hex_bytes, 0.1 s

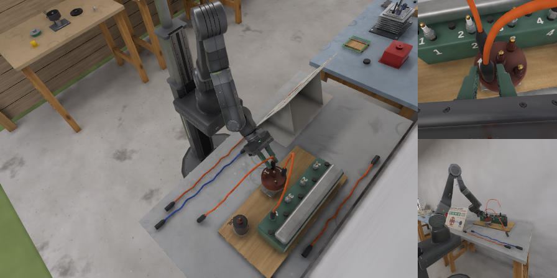R 122 971 565, 50 64 -59, -77 1 -64, 27. Base. Camera 1976, -11 80 59, 99 14 0

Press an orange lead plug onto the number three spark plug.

8038017D6800800800C20800800800
